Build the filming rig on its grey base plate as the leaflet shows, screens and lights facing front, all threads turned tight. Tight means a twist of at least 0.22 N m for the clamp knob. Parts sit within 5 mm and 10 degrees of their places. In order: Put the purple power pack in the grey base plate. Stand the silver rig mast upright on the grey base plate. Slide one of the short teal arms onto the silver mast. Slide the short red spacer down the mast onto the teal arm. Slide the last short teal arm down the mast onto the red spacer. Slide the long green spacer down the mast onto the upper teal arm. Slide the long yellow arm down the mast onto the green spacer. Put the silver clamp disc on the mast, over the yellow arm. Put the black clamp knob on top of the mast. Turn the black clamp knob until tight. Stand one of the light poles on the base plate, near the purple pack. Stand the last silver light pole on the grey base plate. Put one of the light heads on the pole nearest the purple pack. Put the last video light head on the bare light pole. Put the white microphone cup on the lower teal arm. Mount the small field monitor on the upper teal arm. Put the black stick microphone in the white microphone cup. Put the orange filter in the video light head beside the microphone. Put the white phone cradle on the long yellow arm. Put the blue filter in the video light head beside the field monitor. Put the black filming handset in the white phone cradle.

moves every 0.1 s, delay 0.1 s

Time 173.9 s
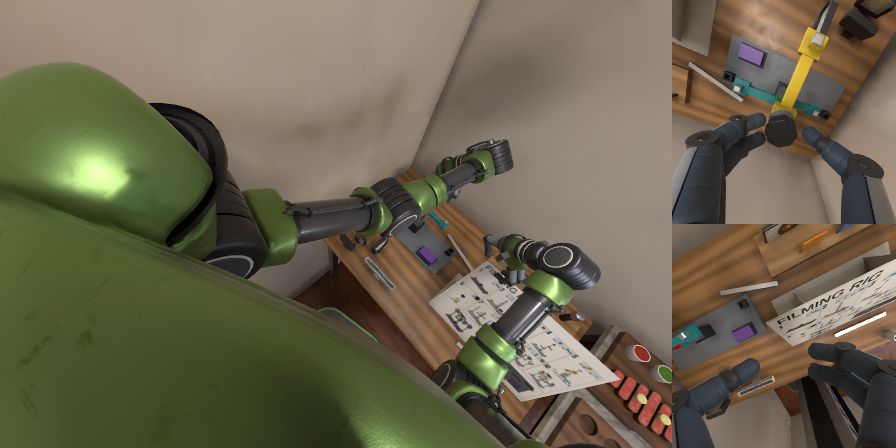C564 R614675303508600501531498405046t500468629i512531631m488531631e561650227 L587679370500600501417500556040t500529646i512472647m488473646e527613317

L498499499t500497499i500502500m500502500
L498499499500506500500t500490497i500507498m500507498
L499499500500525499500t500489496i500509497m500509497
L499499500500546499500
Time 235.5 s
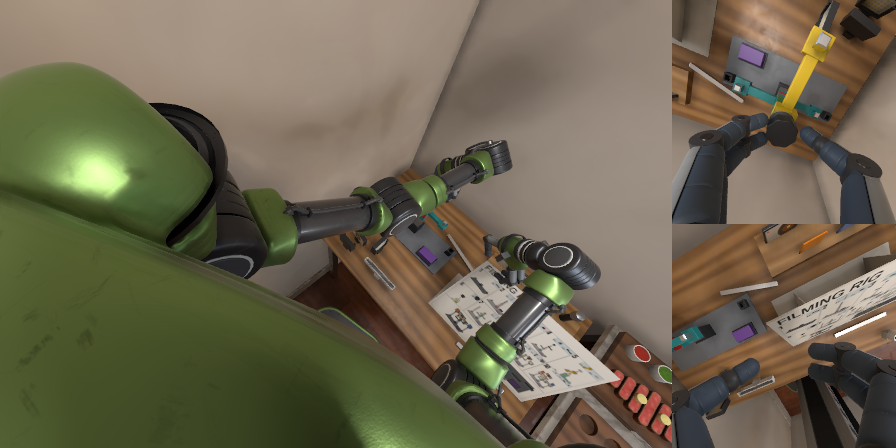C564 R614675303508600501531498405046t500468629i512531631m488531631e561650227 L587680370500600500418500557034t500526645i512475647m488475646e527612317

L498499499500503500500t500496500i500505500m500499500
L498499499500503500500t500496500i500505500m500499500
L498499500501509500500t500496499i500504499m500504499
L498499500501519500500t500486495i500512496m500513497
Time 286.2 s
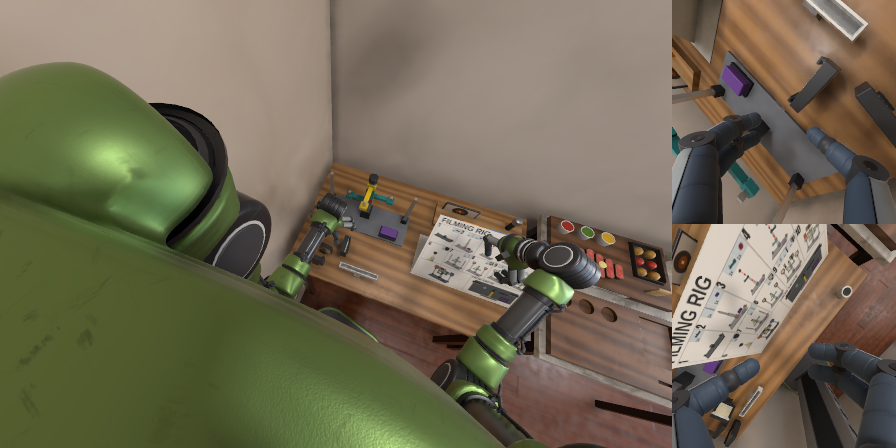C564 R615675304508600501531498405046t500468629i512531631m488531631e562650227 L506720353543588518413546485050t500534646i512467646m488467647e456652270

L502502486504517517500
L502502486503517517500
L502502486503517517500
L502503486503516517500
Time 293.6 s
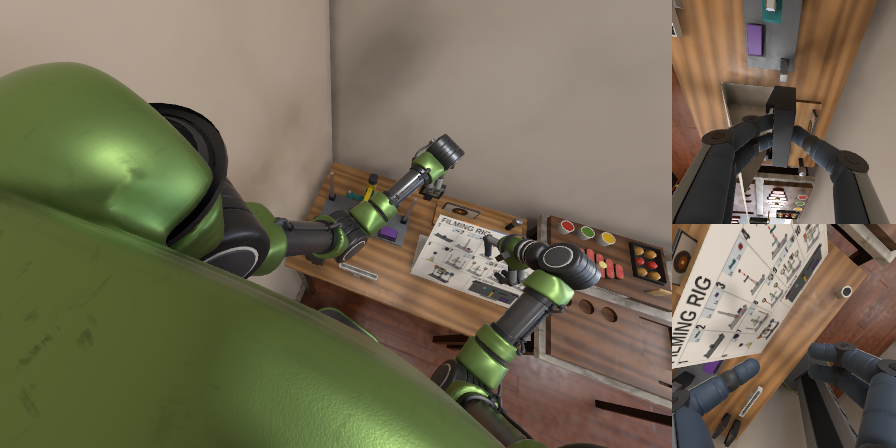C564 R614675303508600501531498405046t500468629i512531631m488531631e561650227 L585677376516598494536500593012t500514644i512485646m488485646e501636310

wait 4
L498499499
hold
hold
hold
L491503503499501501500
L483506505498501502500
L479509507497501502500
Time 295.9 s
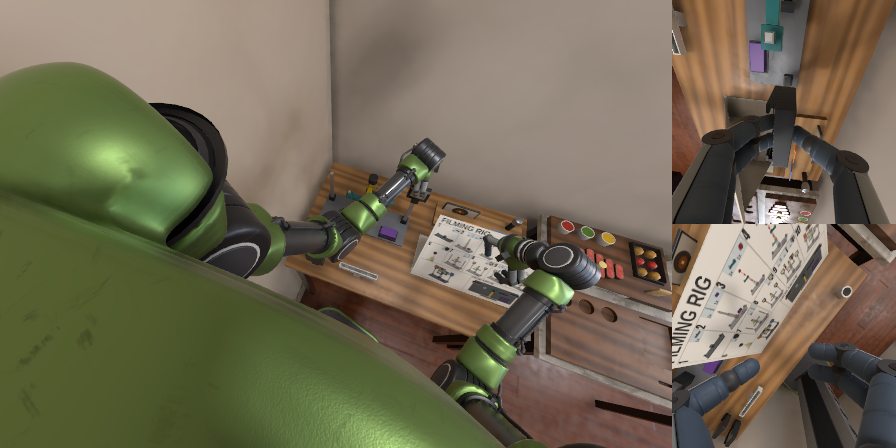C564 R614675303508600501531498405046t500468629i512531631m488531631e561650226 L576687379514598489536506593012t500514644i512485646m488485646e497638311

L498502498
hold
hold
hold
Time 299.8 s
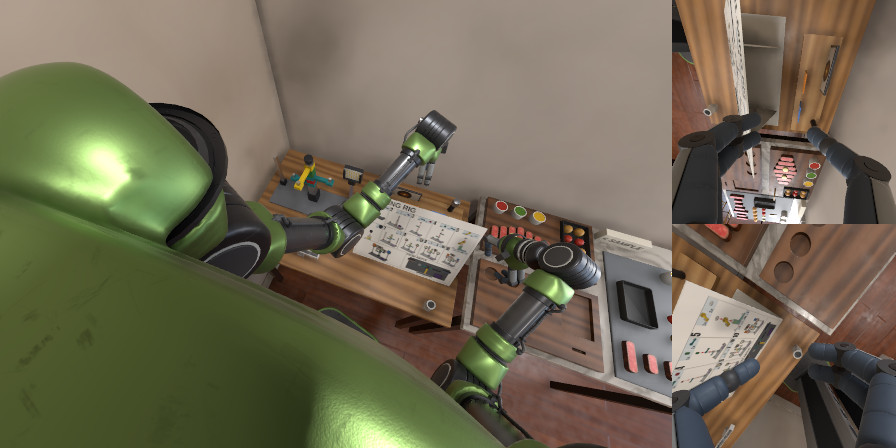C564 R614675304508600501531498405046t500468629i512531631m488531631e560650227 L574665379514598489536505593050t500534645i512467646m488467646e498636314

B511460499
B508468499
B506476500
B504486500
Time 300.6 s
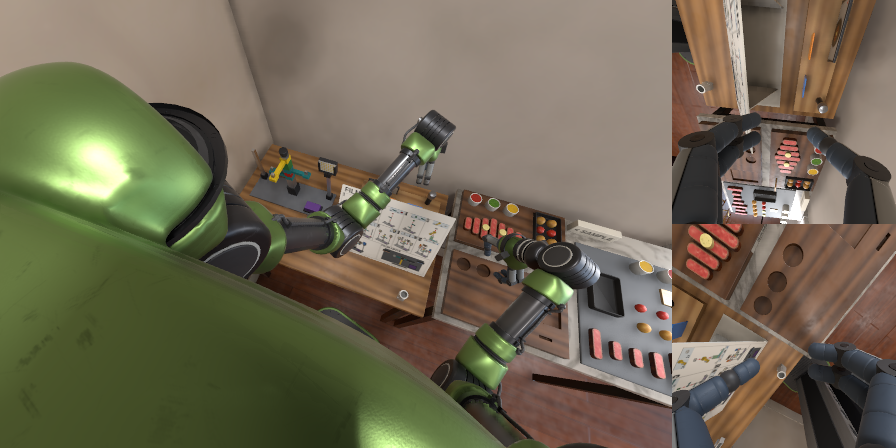C564 R614675304508600501531498405046t500468629i512531631m488531631e560650227 L573665379514598489536505593050t500534645i512467646m488467646e498636314

hold
hold
L492501498500496500500
L482502497500491500500
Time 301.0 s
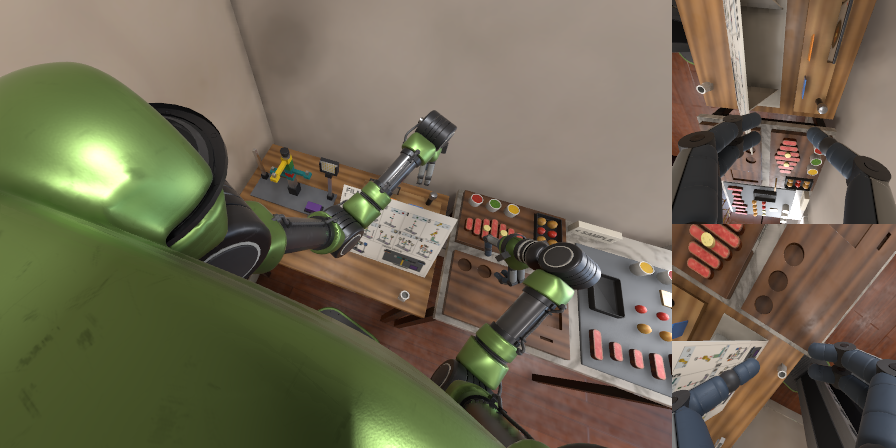C564 R615675303508600501531498405046t500468629i512531631m488531631e562650226 L574665379514598489536505593050t500534645i512467646m488467646e499636313

L469504496499486501500
L461505496499482501500
L456506495498479501500
L454507495498478501500
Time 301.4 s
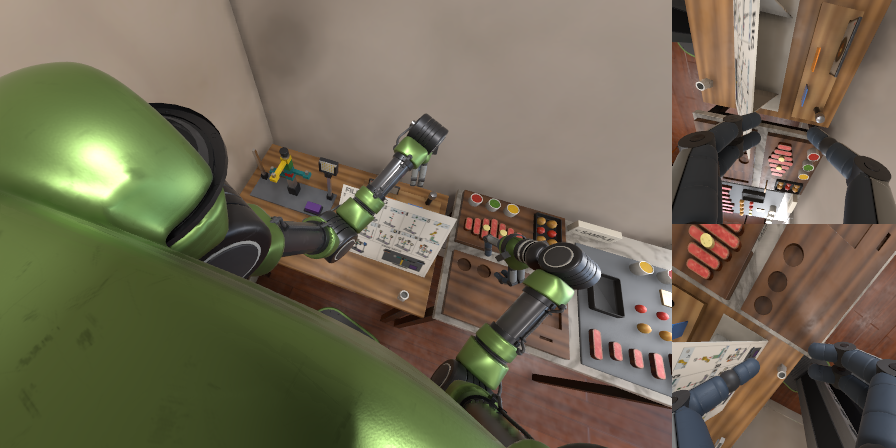C564 R614675303508600501531498405046t500468629i512531631m488531631e561650227 L566666378515598490523506597050t500534645i512467646m488467646e494640311

L453508494498477502500
L452508494498476502500
L451508494498476502500
L451508494498476502500
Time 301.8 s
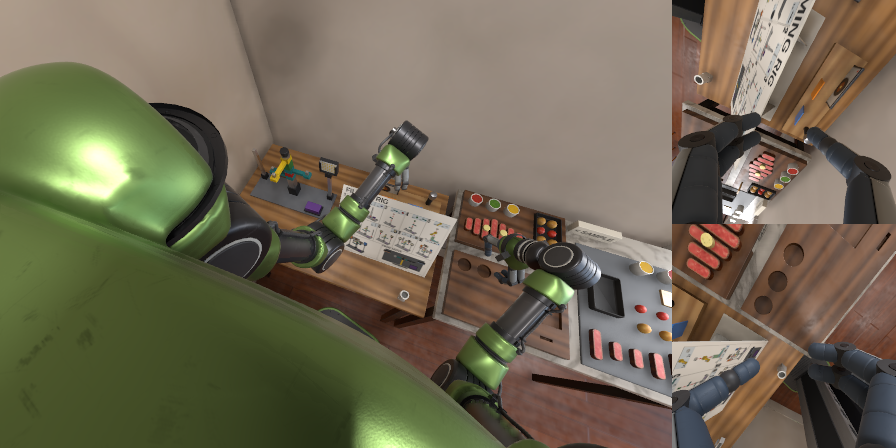C564 R615675304508600501531498405046t500468629i512531631m488531631e561650227 L550669377516598492496509600050t500534645i512467646m488467646e486644306

L451508494499477502500
L451509494499476502500
L452510494498476502500
L452511494498476502500
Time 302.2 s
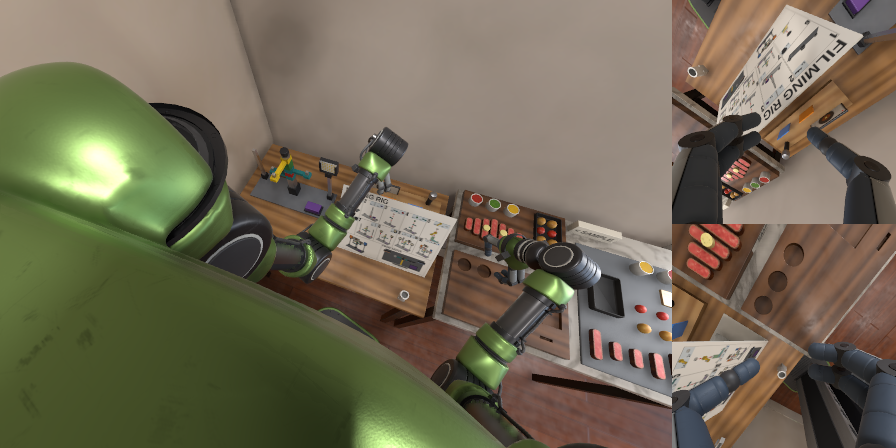C564 R615675304508600501531498405046t500468629i512531631m488531631e561650227 L535672376516599495471510595050t500534645i512467646m488467646e478648300

L452512494498477502500
L451514494498477502500
L452514495498477502500
L452514494498476502500
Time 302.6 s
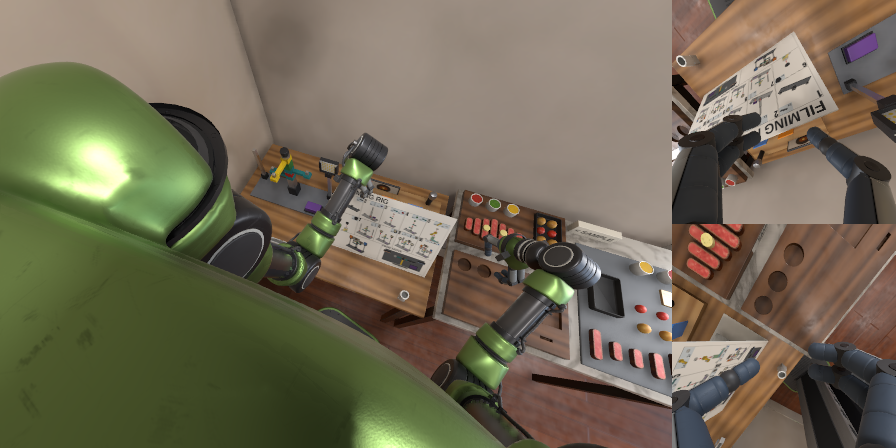C564 R615675304508600501531498405046t500468629i512531631m488531631e562650227 L517676374516599497442511581050t500534645i512467646m488467646e472650295

L452514494499476502500
L452514494499476502500
L452515494499476502500
L452514494498476502500
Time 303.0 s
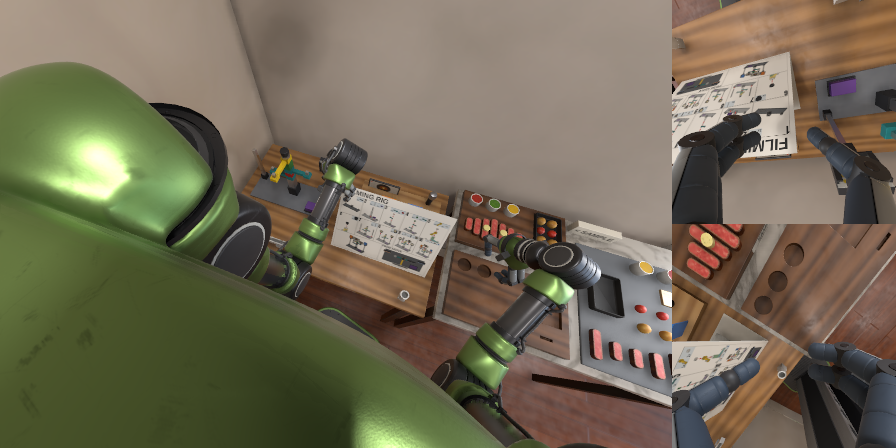C564 R615675304508600501531498405046t500468629i512531631m488531631e562650227 L500681372514599500421512561050t500534645i512467646m488467646e466651290

L452514494498477502500
L452514494498477501500
L452515494499477502500
L452514494499476502500
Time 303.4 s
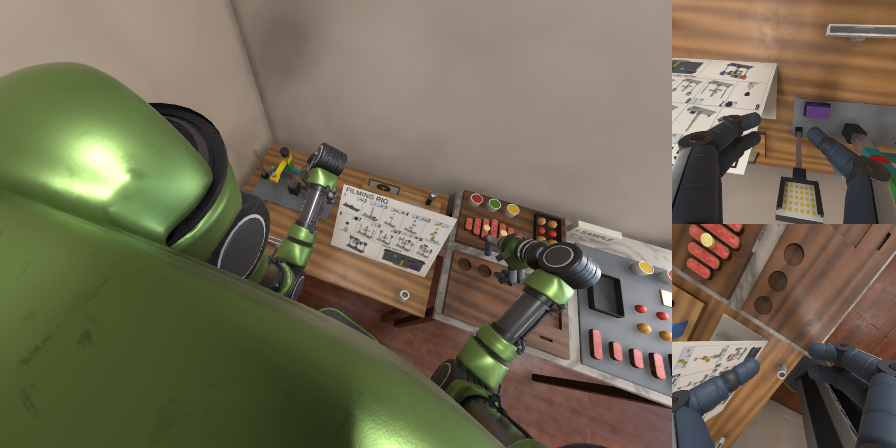C564 R615675304508600501531498405046t500468629i512531631m488531631e562650227 L484687371513599501407511536050t500534645i512467646m488467646e463652286

L452514494498476502500
L452514495498476502500
L452514494498476502500
L452514494498476502500
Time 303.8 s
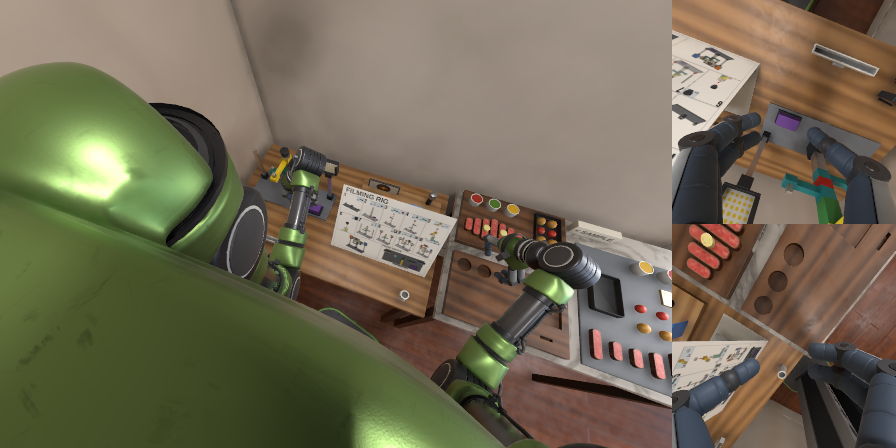C564 R615675304508600501531498405046t500468629i512531631m488531631e562650227 L467692369511599503401510508050t500534645i512467646m488467646e462652284

L452514494499477502500
L452514494499477502500
L452515494499477502500
L452516494498476502500
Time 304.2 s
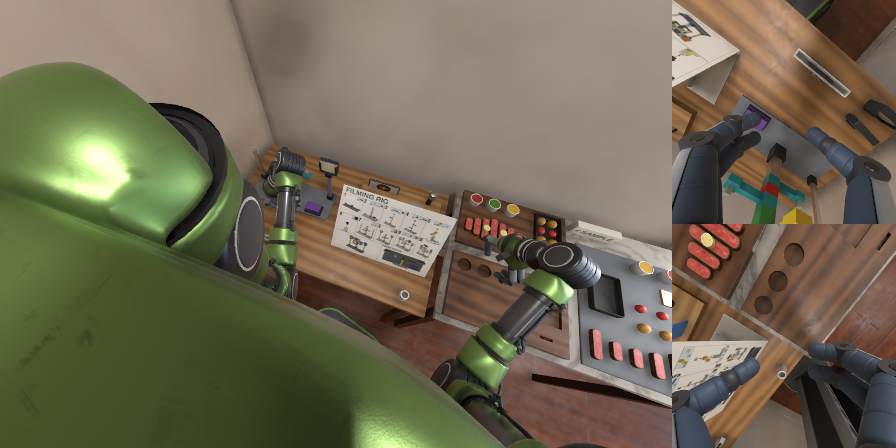C564 R615675304508600501531498405046t500468629i512531631m488531631e562650227 L450697368508600503402509480050t500534645i512467646m488467646e461652284

L453517495498476502500
L453518494498476502500
L452519494498476502500
L452519494499476502500
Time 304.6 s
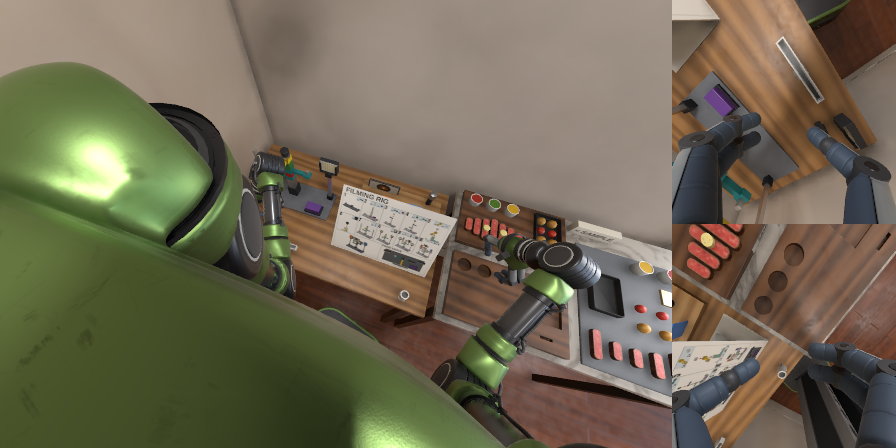C564 R615675304508600501531498405046t500468629i512531631m488531631e562650227 L436702366506600503410507456050t500534645i512467646m488467646e459652288

L452520494499477502500
L452520494499477502500
L453521494498477502500
L453520494498476502500
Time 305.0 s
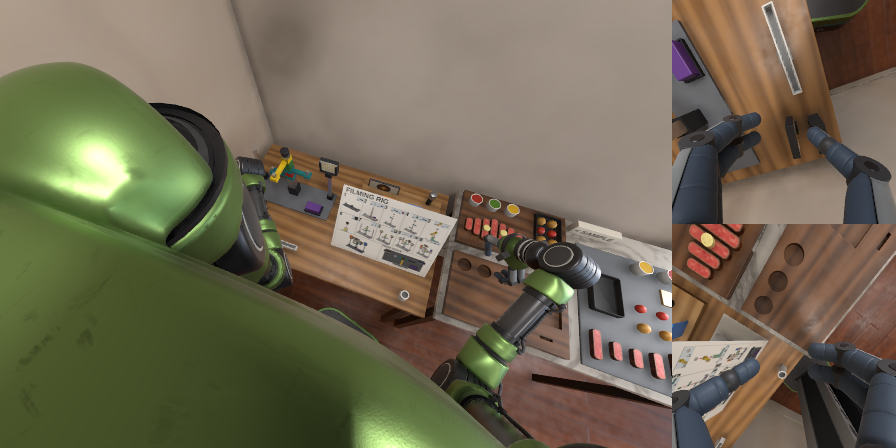C564 R615675304508600501531498405046t500468629i512531631m488531631e562650227 L419709365503600503426504432050t500534645i512467646m488467646e456651294

L455519495498477502500
L457518495499479502500
L465515495499483501500
L473511496499487501500
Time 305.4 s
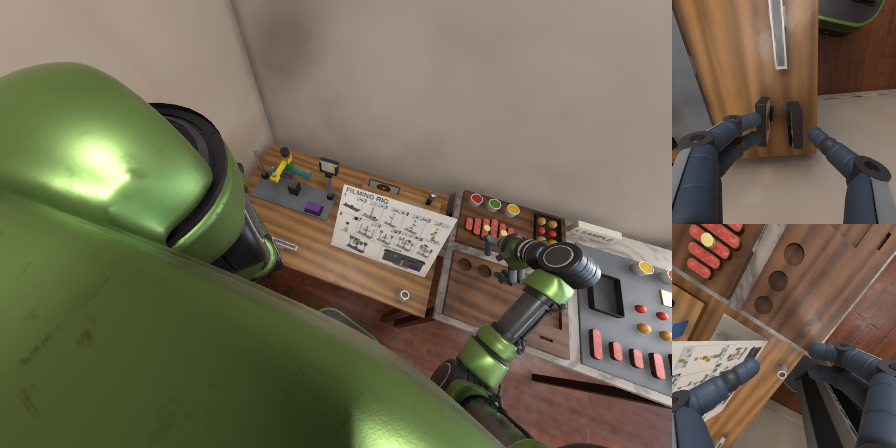C564 R615675304508600501531498405046t500468629i512531631m488531631e562650227 L403717363501600501448501415050t500534645i512467646m488467646e449648302

L483506497500491501500
L491503498500495501500
hold
hold
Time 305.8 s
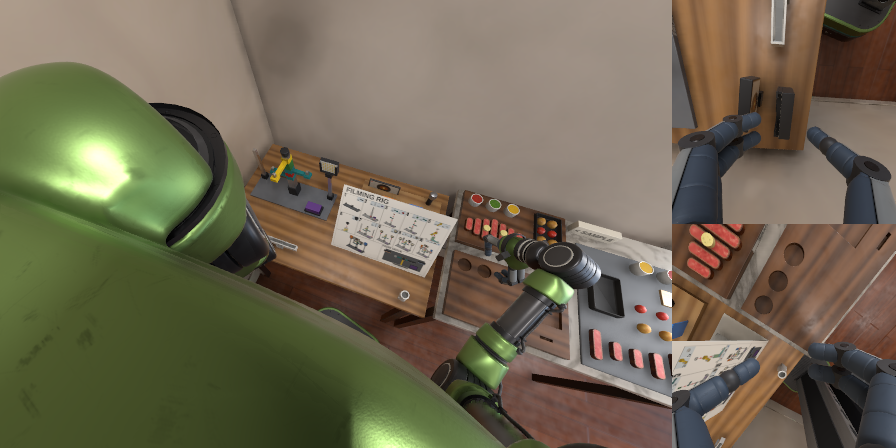C564 R615675304508600501531498405046t500468629i512531631m488531631e562650227 L394721362500600500462500407050t500534645i512467646m488467646e444646306

L500499498
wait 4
L501499499
hold
hold
L500510498t500496500i500505500m500505500
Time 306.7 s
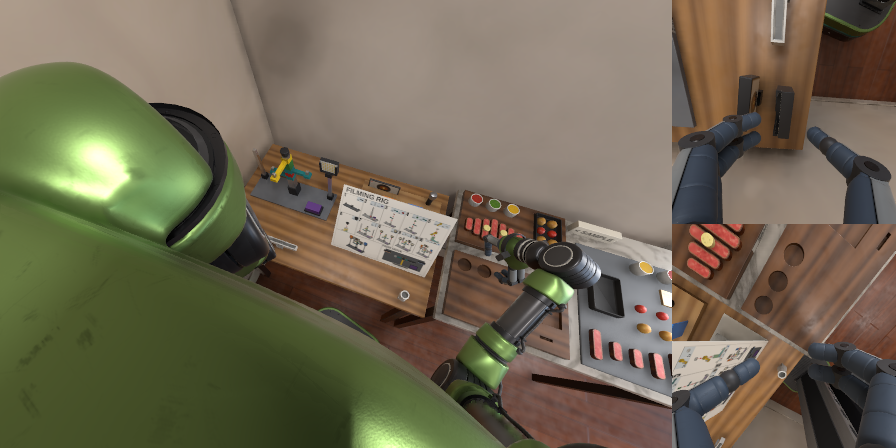C564 R615675304508600501531498405046t500468629i512531631m488531631e562650227 L394721362500600500463500407050t500534645i512467646m488467646e444646306

L499521497
L499528497
L499527498t500496500i500505500m500505500
L500521499t500496500i500505500m500504500
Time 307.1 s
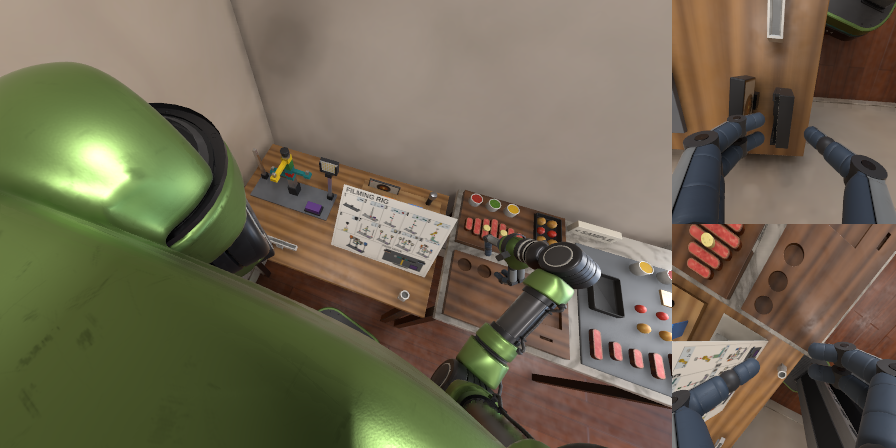C564 R615675304508600501531498405046t500468629i512531631m488531631e562650227 L394728362500600500463500407042t500531645i512471646m488472646e443646308

L500514499t500496500m500504500
L500509499t500496500i500505500m500504500
Lt500496500i500504500m500504500
L500502499t500496500i500504500m500504500
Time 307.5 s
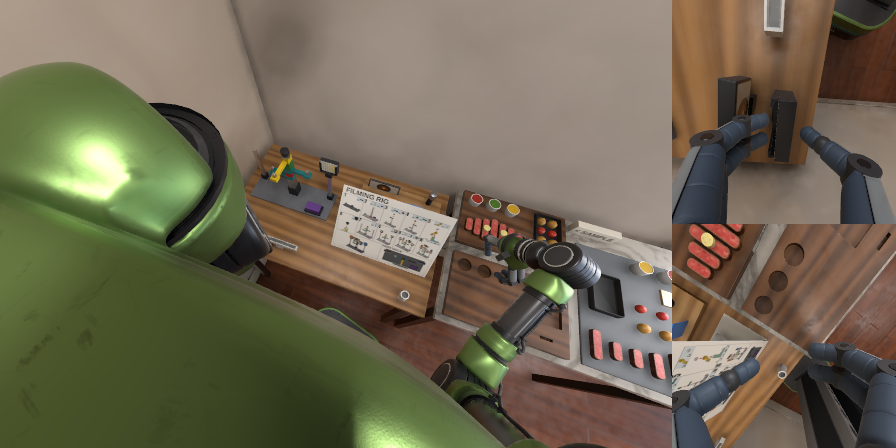C564 R615675304508600501531498405046t500468629i512531631m488531631e562650227 L394733362500600500463500407032t500526645i512477646m488476646e442645310

Lt500496500i500504500m500504500
Lt500496500i500504500m500504500
Lt500496500i500504500m500504500
Lt500496500i500504500m500504500
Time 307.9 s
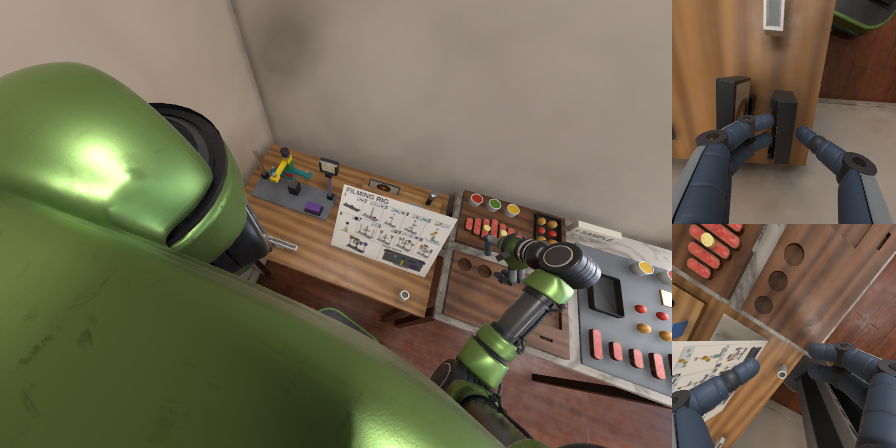C564 R615675304508600501531498405046t500468629i512531631m488531631e562650227 L394734362500600500463500407023t500521645i512481646m488481646e442645310

Lt500496500i500504500m500504500
Lt500496500i500504500m500504500
Lt500496500i500504500m500504500
Lt500501500i500499500m500501500
Lt500492497i500507498m500507498
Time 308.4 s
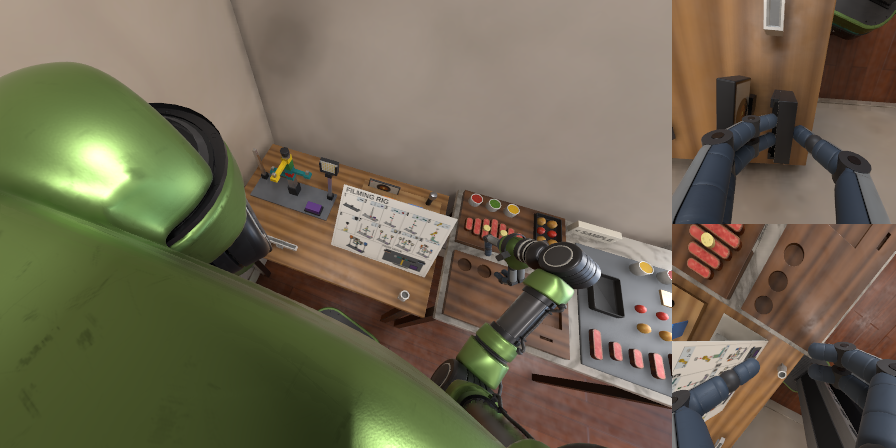C564 R615675304508600501531498405046t500468629i512531631m488531631e562650227 L394734362500600500463500407016t500517645i512485647m488485647e442645310

Lt500482492i500514494m500514494
Lt500475487i500520491m500519491
hold
L500497498i500520491m500519491
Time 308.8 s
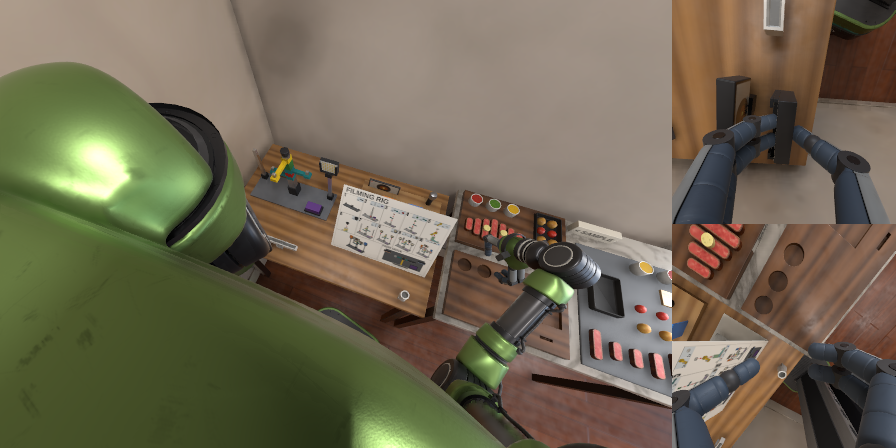C564 R615675304508600501531498405046t500468629i512531631m488531631e562650227 L394734362500600500463500407012t500515644i512486646m488486646e442645310

L500491498t500478489
L500484499m500520491
L501475499501498500500
L501469500502497501500
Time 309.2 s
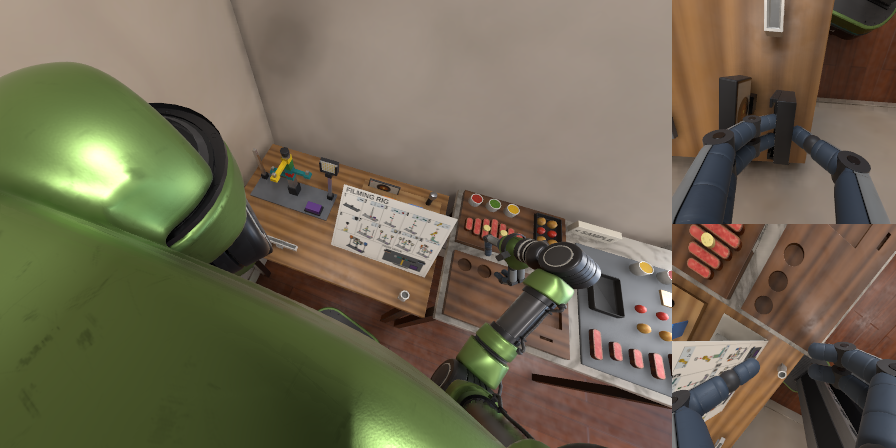C564 R615675304508600501531498405046t500468629i512531631m488531631e562650227 L394732362500600500463500407012t500515644i512486646m488486646e442645309

L501467502505494502500
L500467504507491504500
L501470505510487506500
L501472507512484507500
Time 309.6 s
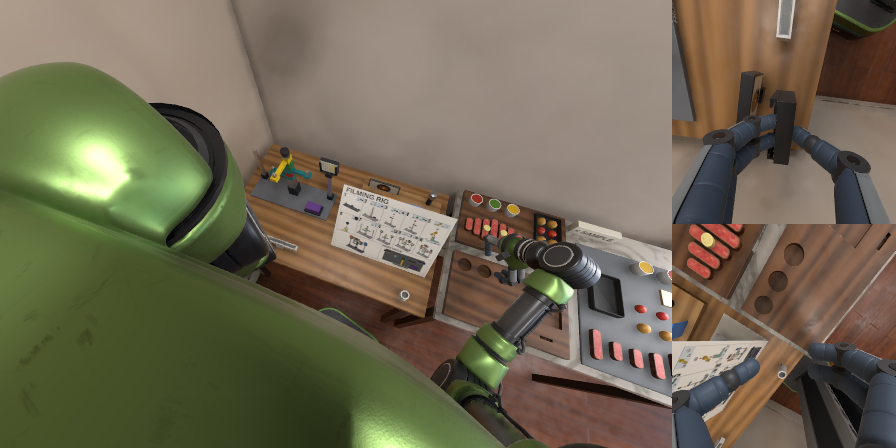C564 R615675304508600501531498405046t500468629i512531631m488531631e562650227 L394721363497600505468504405012t500515644i512486646m488486646e445647305

L503476509513482507500
L504478512513481506500
L505481514512481506500
L506483515512480505500
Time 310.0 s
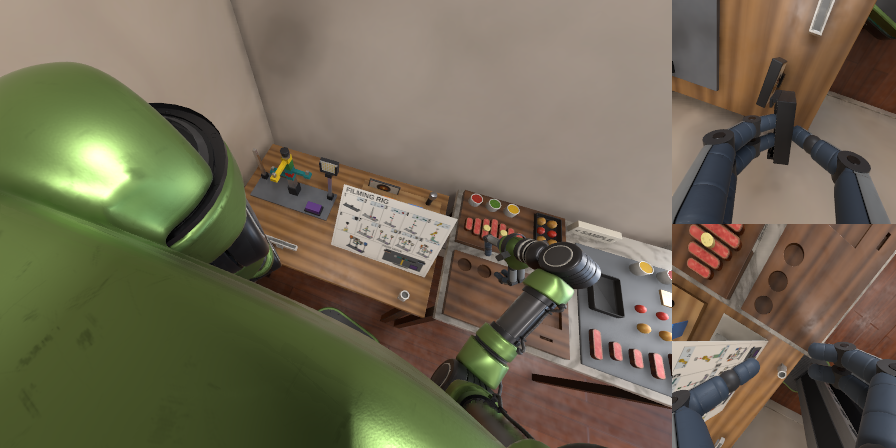C564 R615675304508600501531498405046t500468629i512531631m488531631e562650227 L394713366488598516485514402012t500515644i512486646m488486646e448649300

L507485515512480505500
L508486516512480504500
L508486516512480504500
L508486516511479504500
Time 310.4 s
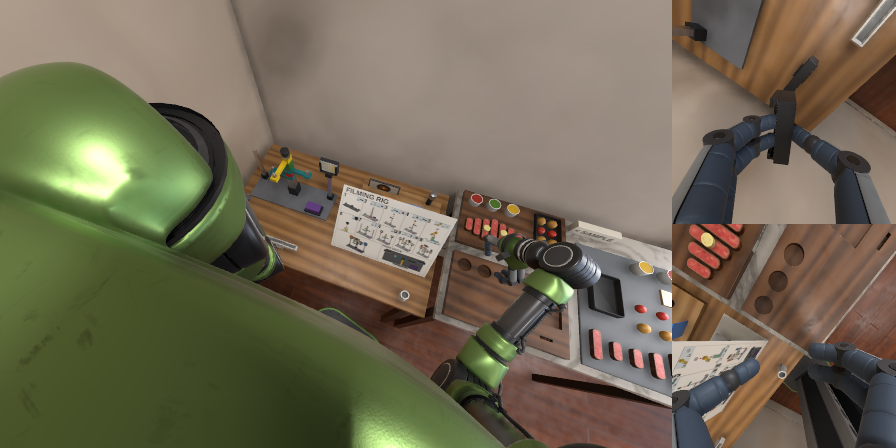C564 R615675304508600501531498405046t500468629i512531631m488531631e562650227 L396707373475593527509530405012t500515644i512486646m488486646e450649299

L508486516511479503500
L508487516511479502500
L507487517511479502500
L507487516510478502500
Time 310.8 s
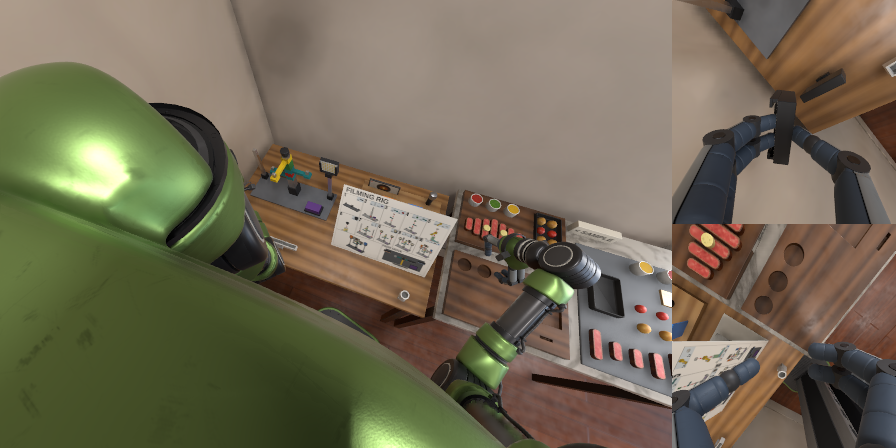C564 R615675304508600501531498405046t500468629i512531631m488531631e562650227 L399703379464588531531542415012t500515644i512486646m488486646e451649299

L507486516510478501500
L507486516510478500500
L507487516510478500500
L508487516509478500500
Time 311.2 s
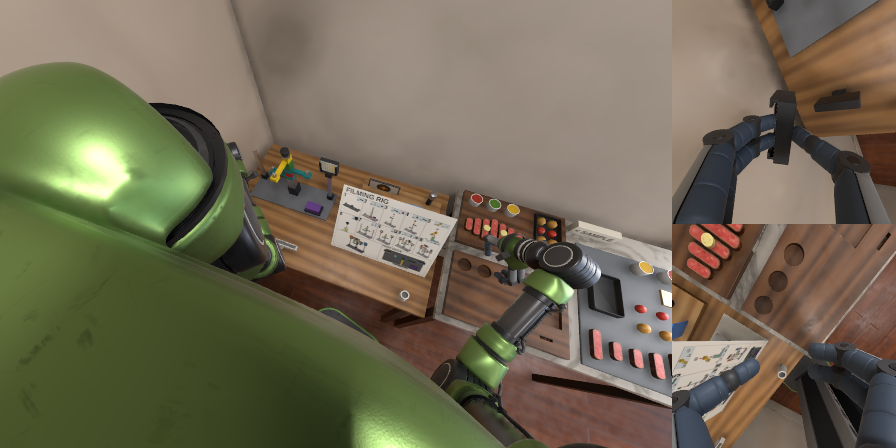C564 R615675304508600501531498405046t500468629i512531631m488531631e562650227 L401698385455584530550552431012t500515644i512486646m488486646e451649301

L508487516509478499500
L507486517509478499500
L507486517509478498500t500479490i500521490
L507487516508478498500
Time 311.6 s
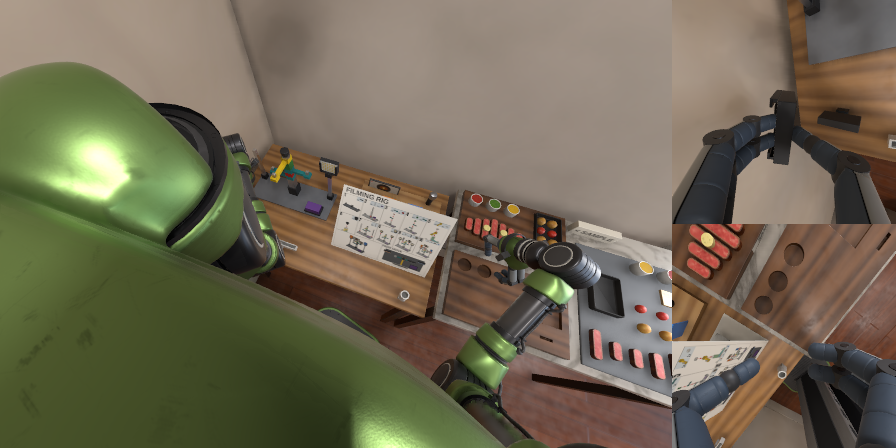C564 R615675304508600501531498405046t500468629i512531631m488531631e562650227 L403694391448581526566558453012t500515644i512486646m488486646e451648304

L507487517508478497500
L507487517508478497500
L507487518508478496500
L507487518508478496500
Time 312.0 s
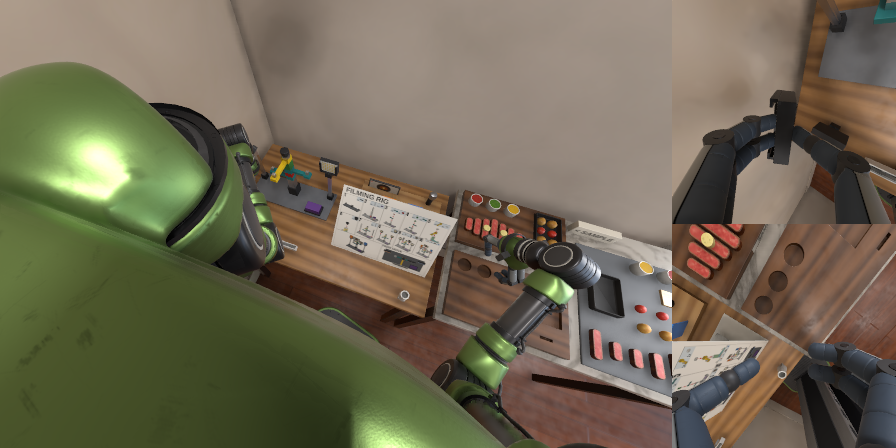C564 R615675304508600501531498405046t500468629i512531631m488531631e562650227 L405690397444581519577559478012t500515644i512486646m488486646e450646309

L507488519508478496500
L507488520507478495500
L506488520507478494500
L506488520507478494500
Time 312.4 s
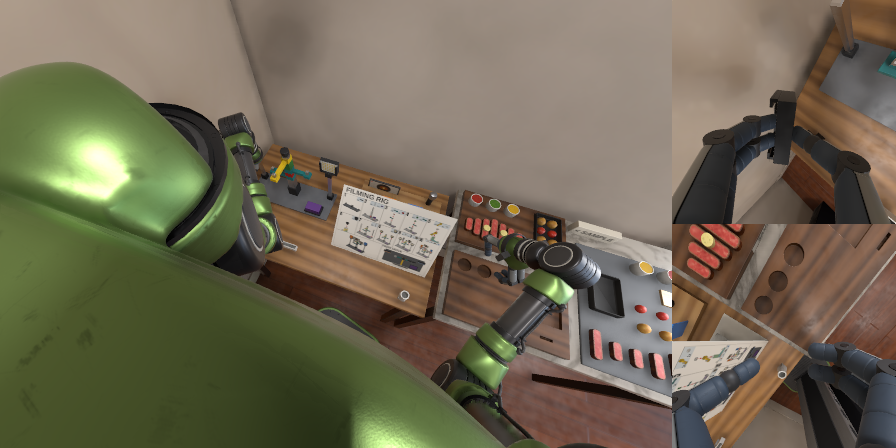C564 R615675304508600501531498405046t500468629i512531631m488531631e562650227 L408687403444582512582557501012t500515644i512486646m488486646e450644315

L506488520507478493500
L507489521507478493500
L507488521507478492500
L507488521507479492500
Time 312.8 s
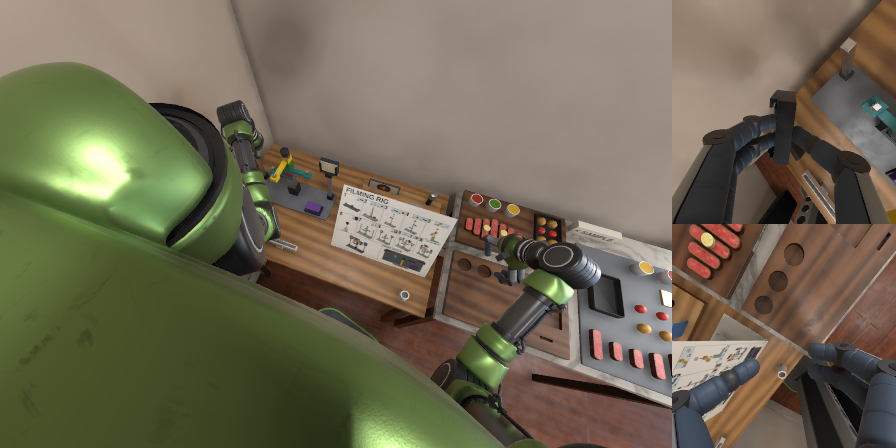C564 R615675304508600501531498405046t500468629i512531631m488531631e562650227 L410683410448585504583549528012t500515644i512486646m488486646e448640322

L507488520507479491500
L507488520507479491500
L506488520507479490500
L506488520507480489500t500479491m500521490
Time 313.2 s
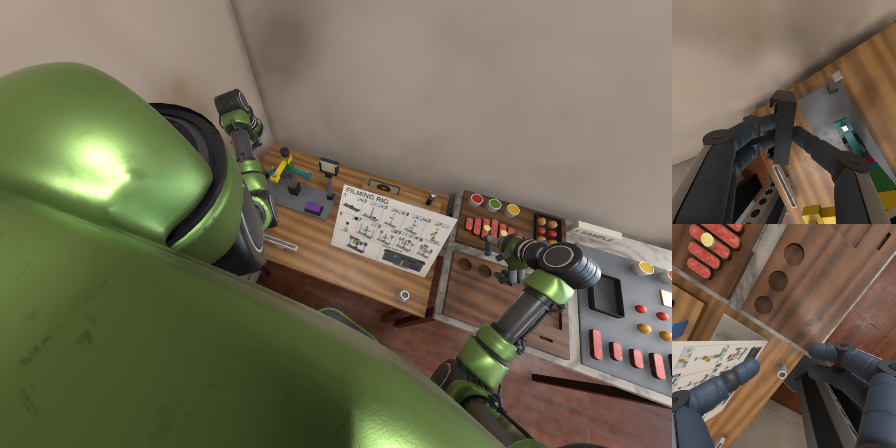C564 R615675303508600501531498405046t500468629i512531631m488531631e562650226 L413679419458591498575536555012t500515644i512486646m488486646e446636328

L505487520506480489500
L506488520506481488500
L506488520506481488500
L506488520506481487500
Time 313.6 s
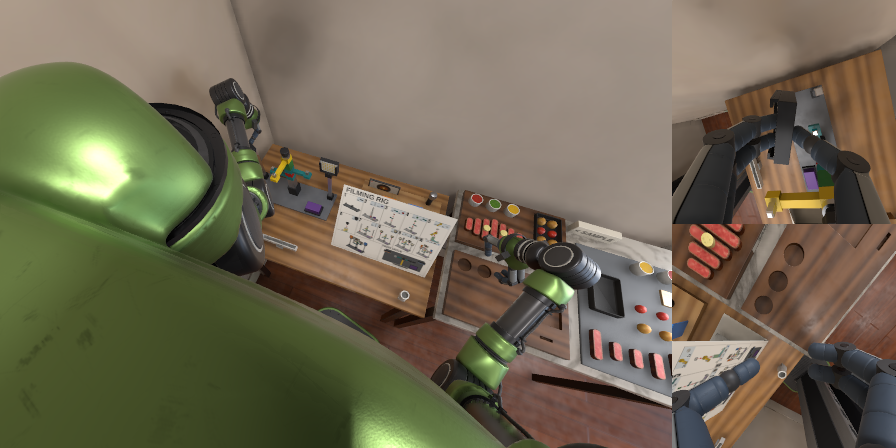C564 R615675303508600501531498405046t500468629i512531631m488531631e562650226 L415676425469595495565524572012t500515644i512486646m488486646e444632334

L506488520506481486500
L505489520506482486500
L504493517505484487500
L504499514504487489500
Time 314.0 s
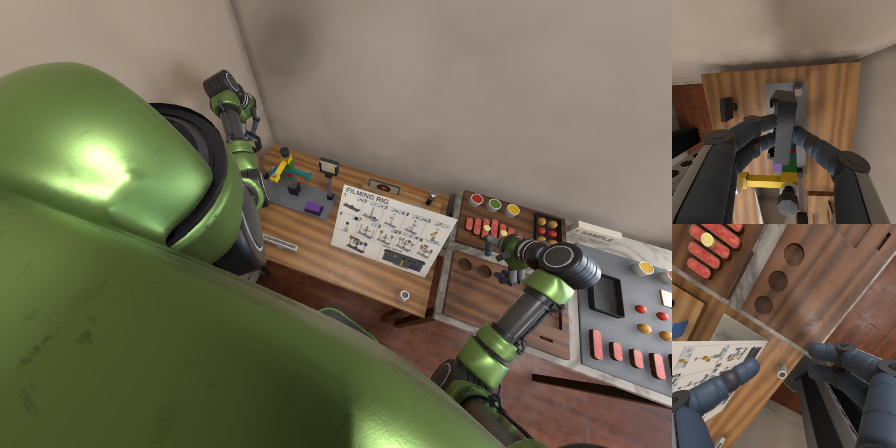C564 R615675303508600501531498405046t500468629i512531631m488531631e562650226 L417672434488599497547508588012t500515644i512486646m488486646e442628338

L503504509503491492500
L503507505502495495500
L502506502501497498500
L501504500
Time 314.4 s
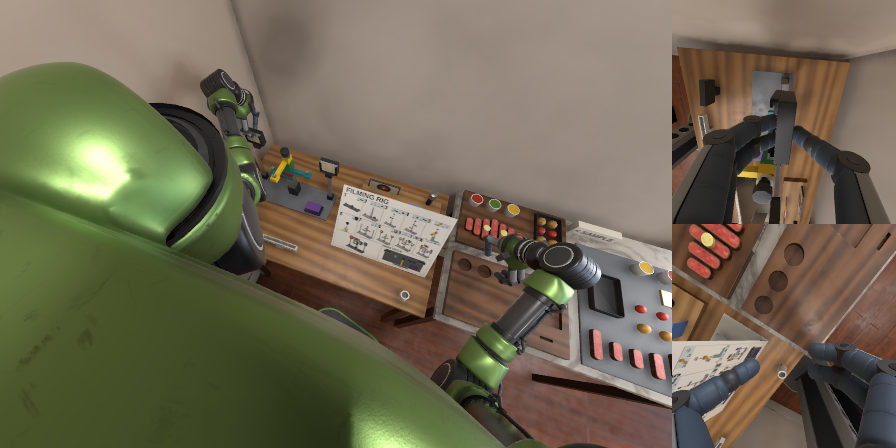C564 R615675303508600501531498405046t500468629i512531631m488531631e562650226 L419673438499600500536501593012t500515644i512486646m488486646e440626340

hold
hold
hold
hold
hold
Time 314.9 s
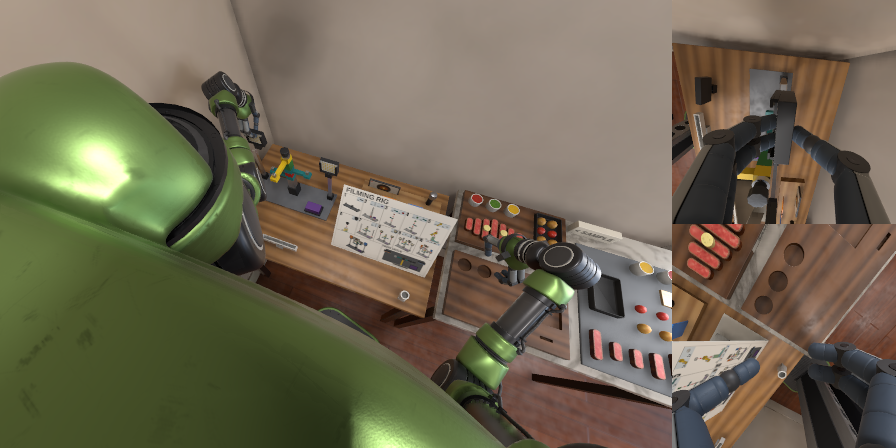C564 R615675303508600501531498405046t500468629i512531631m488531631e562650226 L419675439500600500535500594012t500515644i512486646m488486646e440626340

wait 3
L493502501499499500500
L485505504498499500500
L480507506498498500500
L481507506498498500500
L486505504
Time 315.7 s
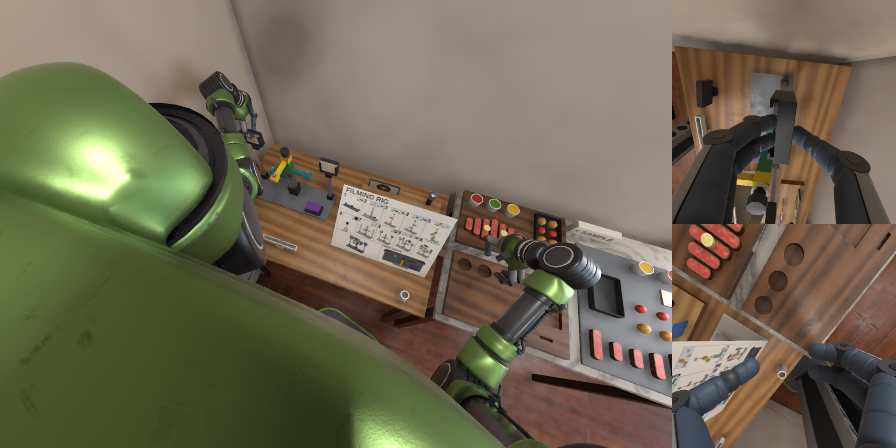C564 R615675303508600501531498405046t500468629i512531631m488531631e562650226 L415677440500600498534502594012t500515644i512486646m488486646e438622343

L491503501
L496503500500500501500
L499506498
L500507498
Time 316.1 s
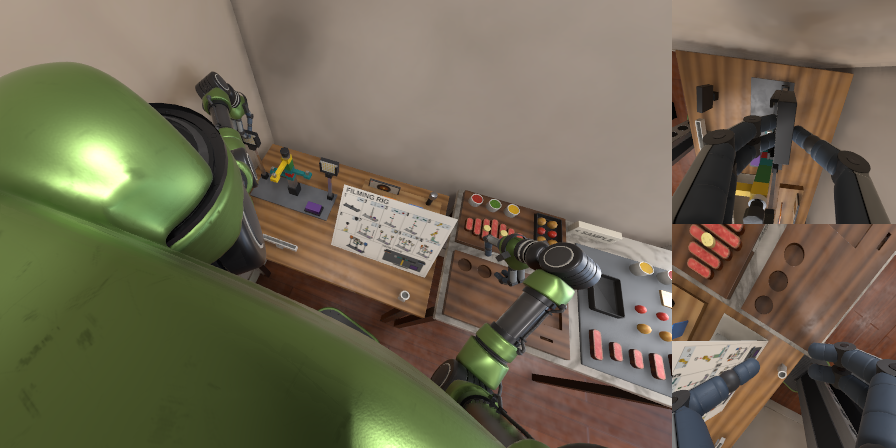C564 R615674303508600501531498405046t500468629i512531631m488531631e562650226 L411679442500600497533503594012t500515644i512486646m488486646e436619345

L500509498
L500511499
L500512498
L500511498
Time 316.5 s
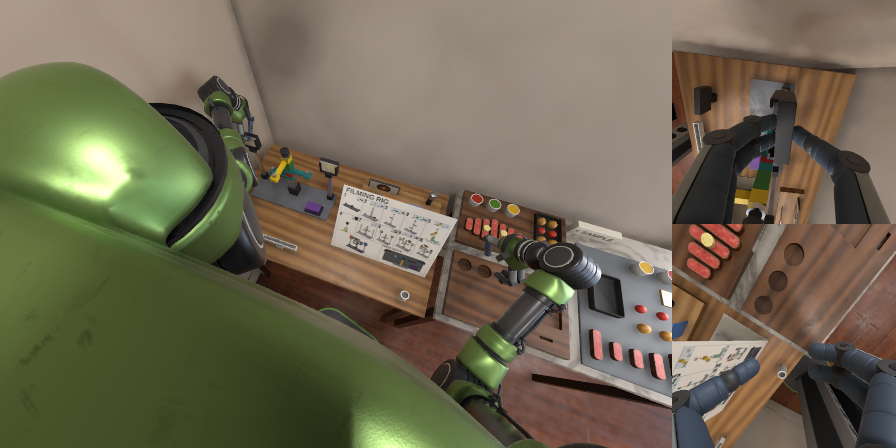C564 R615675303508600501531498405046t500468629i512531631m488531631e562650226 L411682442499600496533504594012t500515644i512486646m488486646e436618346

L500508497
L500504497
hold
hold
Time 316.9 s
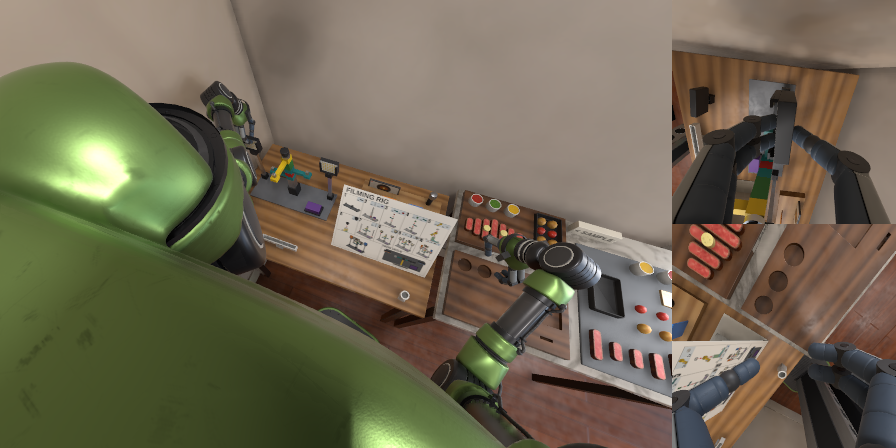C564 R615675303508600501531498405046t500468629i512531631m488531631e562650226 L411686442499600497533504594012t500515644i512486646m488486646e436618346

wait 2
Lt500489496i500511496m500511496
Lt500500501i500501500m500501500
L501498498t500501500i500499500m500499500
Lt500502500i500497500m500497500
Lt500503499i500496499m500496499
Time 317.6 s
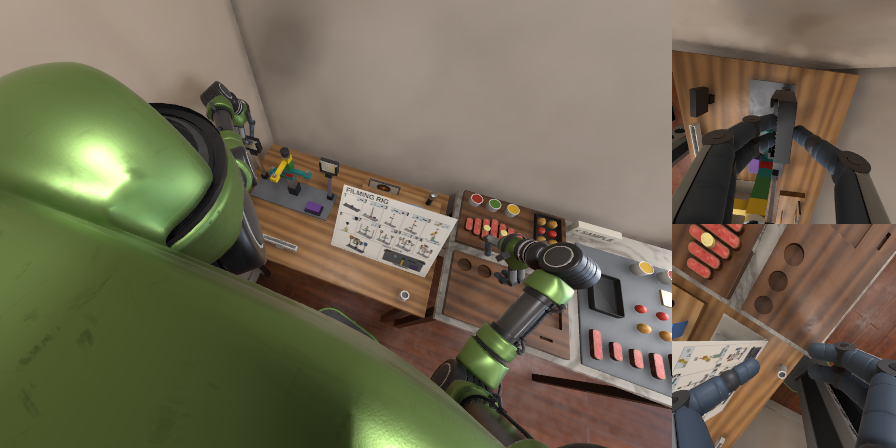C564 R615675303508600501531498405046t500468629i512531631m488531631e562650227 L411686442499600497533503594015t500517645i512485647m488485647e435618346

L500497499t500508500i500490500m500491500
R500498499500497497500 L500491499t500518500i500483500m500483500
R499497500500494494500 L500483498t500521501i500479501m500479501
R498495502499491490500 L502475497i500484500
